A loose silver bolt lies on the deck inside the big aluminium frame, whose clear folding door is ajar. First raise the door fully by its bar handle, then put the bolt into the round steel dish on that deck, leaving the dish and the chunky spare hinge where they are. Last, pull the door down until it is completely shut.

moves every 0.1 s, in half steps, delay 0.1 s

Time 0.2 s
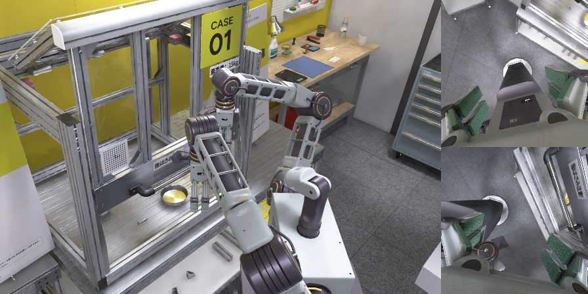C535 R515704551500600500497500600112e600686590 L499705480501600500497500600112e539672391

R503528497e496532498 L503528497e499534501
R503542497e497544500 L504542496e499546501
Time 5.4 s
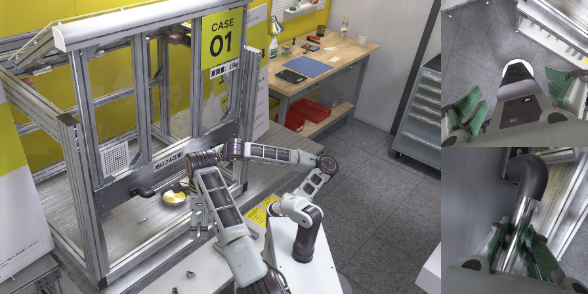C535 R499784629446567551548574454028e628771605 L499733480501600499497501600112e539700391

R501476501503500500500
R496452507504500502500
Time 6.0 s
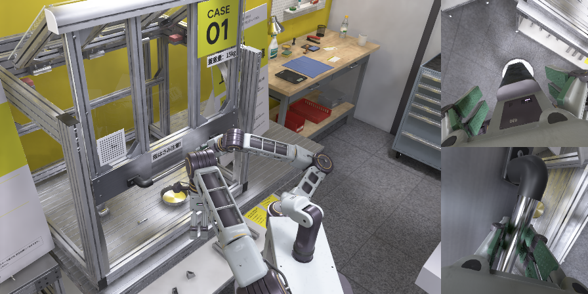C535 R497769631444564552547576455029e623771609 L499733480501600500497501600112e539700390

R478386521511498512500e448492527
R477386522511498512500
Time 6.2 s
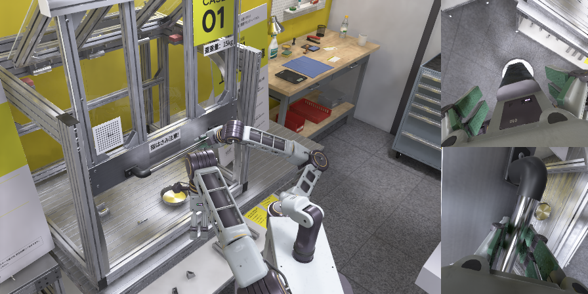C535 R495757632443562555544579457029e617769612 L499733479501600500497500600112e539700390

R472386526511498512500
R469388529512498510500 L501500499
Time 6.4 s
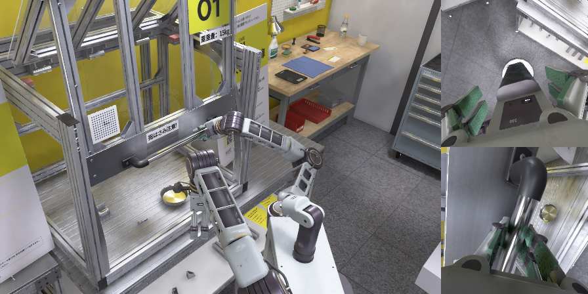C535 R493746634441559556542581459029e611768615 L499733479500600500497500600112e539700390

R465394533511498509500
R459398536511498512500e414498523
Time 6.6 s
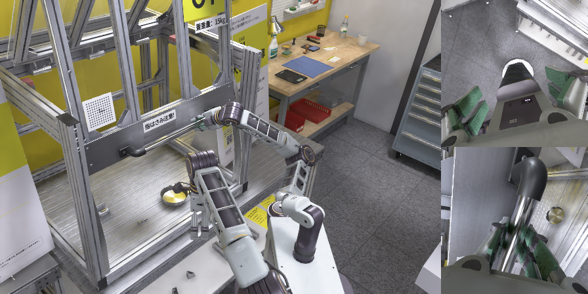C535 R491735637440556558540583461029e604767617 L499733479500600500497500600112e539700391

R456410538510498510500e405508521
R455424540511498509500
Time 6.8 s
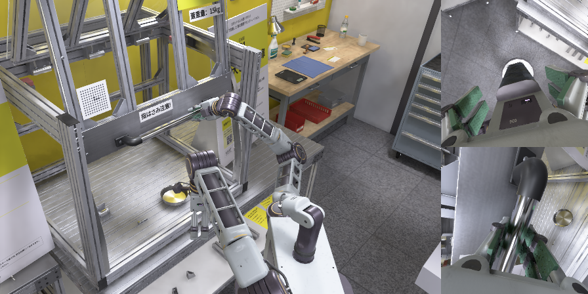C535 R487725641438551559537586464029e594766620 L499733479500600500497500600112e539700391

R455438537510498507500
R458450534508498506500
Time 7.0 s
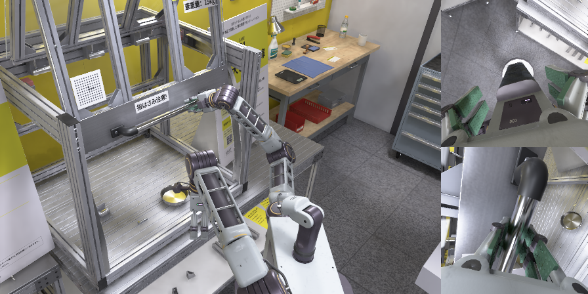C535 R483718645437549561535587466029e583767622 L499733480500600499497501600112e539700391

R459462533507496504500
R459464533507496504500
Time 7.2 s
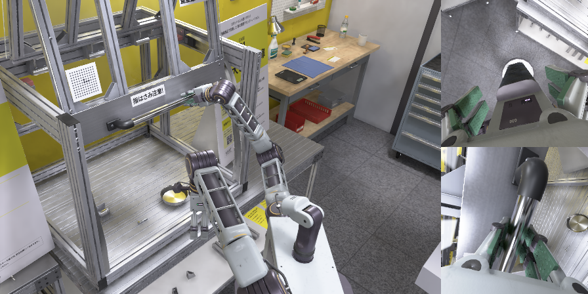C535 R479713649436547561533588467029e572770623 L499733480500600499497501600112e539700391

R446464545508496506500
R432462559510496507500
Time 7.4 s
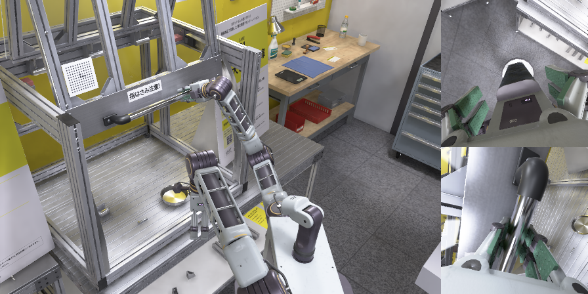C535 R476711652436546562533589468029e561772622 L499733480500600500497500600112e539700391

R424468566508498506500
R426476564
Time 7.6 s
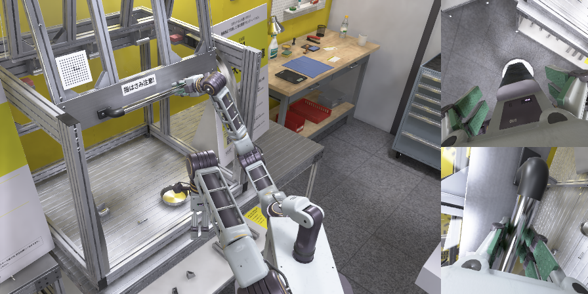C535 R467707660435543562530590470029e550773620 L499733479500600500497500600112e539700390

R439484552
R455490537
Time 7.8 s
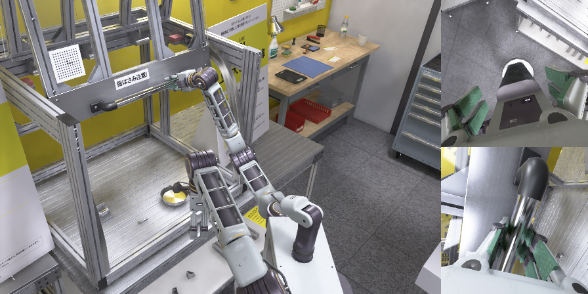C535 R461706666434542563530591471028e542771617 L498733480501600499497501600112e539700390

R468492525e486480491
R475492518
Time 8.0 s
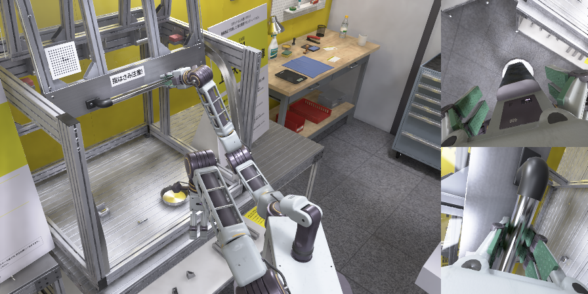C535 R454705672434540563529591472028e538769615 L498733480501600499497501600112e539700390

R481492512
R484492509
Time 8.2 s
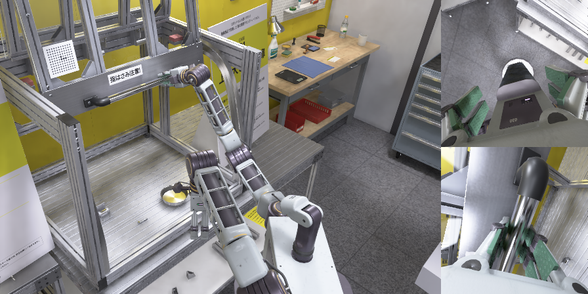C535 R451706675434540563529592472028e537768614 L499733480500600500497500600112e540700390

R486492508
R487492507
